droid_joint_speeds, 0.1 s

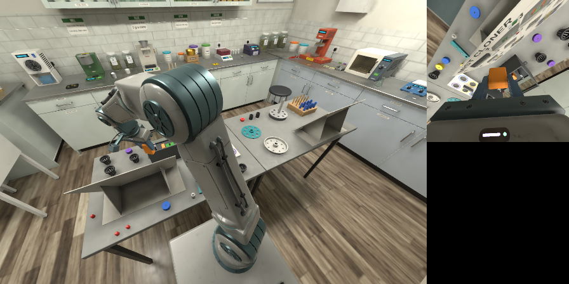R joints -29 18 1 101 -17 57 76, 518 200 1156, 20 -16 -97, 61 79 -1, 41. Torso joints 608. Base. Camera -3 116 1622, 64 -30 -71, -42 -91 0

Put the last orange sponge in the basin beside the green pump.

[0.23, 0.51, -0.18, -0.47, 0.18, 0.01, 0.21, 0.70, 0.000, 0.000, 0.000, 0.00]
